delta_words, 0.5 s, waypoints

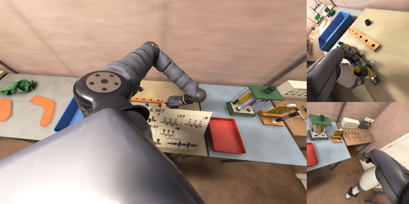R 550 197 -130, 0 100 0, 83 0 55, 96, tips 15 -12 123, 21 106 124, 4 106 125, -13 107 122, -28 104 102. L 133 612 350, 0 100 0, 93 0 -36, 32, tips 15 -23 125, 24 -70 126, 6 -70 126, -10 -42 56, -22 -42 51. Base. Head 57 58. Camera 734, 0 85 53, 100 0 0

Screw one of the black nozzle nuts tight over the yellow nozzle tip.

R right 0t500500500 L right 0 ccw 50 open 6t500503500i500497500m500497500r500502505l500502504 B500500500 E498500
